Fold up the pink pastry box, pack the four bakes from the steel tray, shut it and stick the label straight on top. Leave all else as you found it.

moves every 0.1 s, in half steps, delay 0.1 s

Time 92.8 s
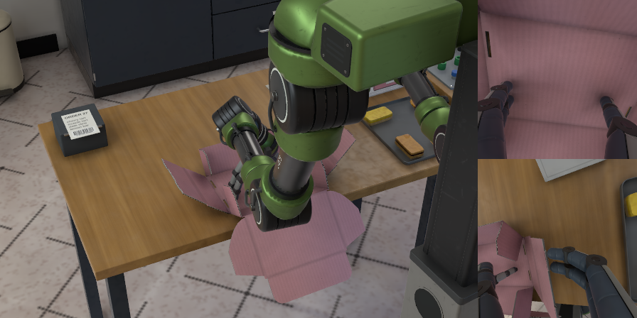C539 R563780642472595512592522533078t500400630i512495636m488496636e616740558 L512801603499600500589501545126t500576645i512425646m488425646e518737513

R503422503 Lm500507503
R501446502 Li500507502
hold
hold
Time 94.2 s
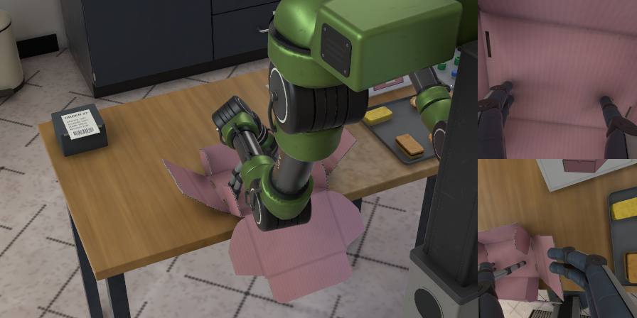C539 R564768643473595512592522533078t500400630i512495636m488495636e616739561 L512801603499600500589501545126t500575645i512426646m488426646e518737513

R500498500t500521513i500530510m500530510 L497518497
R506490492501502498500t500537516i500535511m500536511 L498496499
R510482485503504495500 L499468498
R516472475505506495500t500522505i500516503 L499438498t500495503
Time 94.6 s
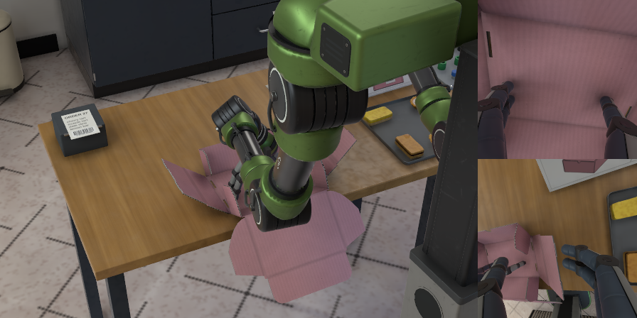C539 R564767642474596513592521532079t500424644i512520645m488520646e616739561 L511801603499600500589501545126t500575645i512428647m488428647e518737512

R518468468507506494500t500513500 L501418496t500498501i500501500m500501500
R524470458508504492500t500511500m500502500 L499416496500498500500t500503499i500496498m500495498
R522480452510504491500t500511500 L496426499500490500500i500494498m500494498
R518494439511504489500t500512500 L484436509498476501500m500495498
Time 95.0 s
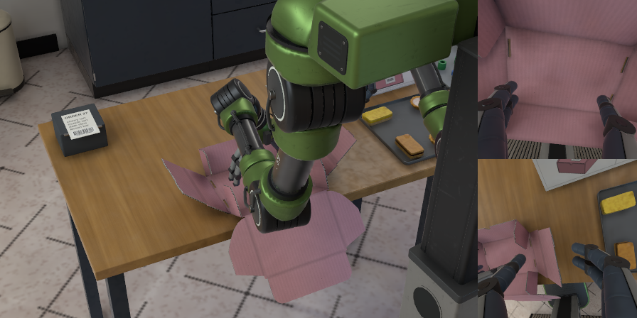C539 R567762637478596517594516530069t500444646i512530647m488530647e617741555 L511788603500600500589501545125t500573647i512430648m488430648e518737511

R510508424513504488500t500512500 L472442520496460501500t500502499m500497499
R500518398515502486500t500512500 L460446528497444503500
R491526380518502483500t500512500 L453450532495432505500
R486532367520502482500t500512500 L451456532495428505500
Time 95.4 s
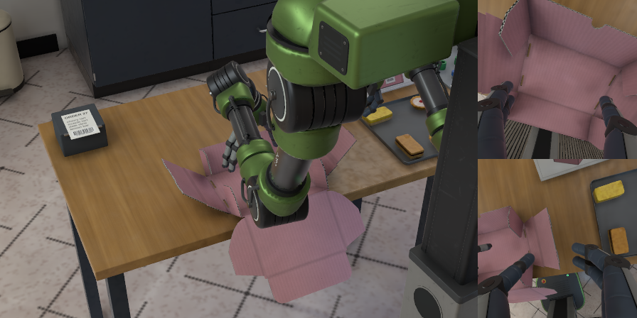C539 R569764624486596525595507529055t500458646i512530647m488530647e620744542 L506778607499600498575502566126t500575646i512426647m488426647e517736514

R484532368520502482500t500503499i500497499m500496499 L451458532495430505500
R486528383517500485500t500501500i500501500m500500499 L458466528497438505500
R487522410512500490500t500504499i500498499m500498499 L467472524497452505500
R493514446507500494500t500513498i500493499m500493499 L481484514499470502500
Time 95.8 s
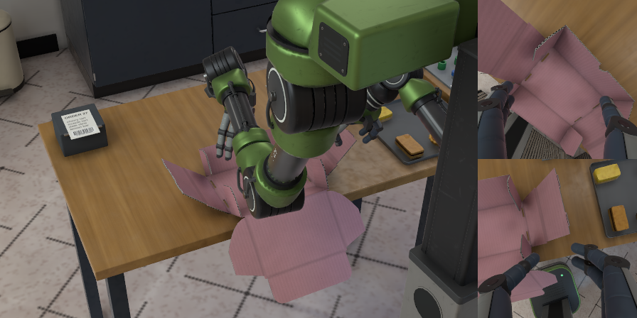C539 R567769603496593536596493528048t500464645i512529646m488529646e630744521 L498772612498600494543506590126t500575646i512426647m488426647e515734518

Rt500501500i500501500m500502501
Rt500500501m500503501
hold
L501500498
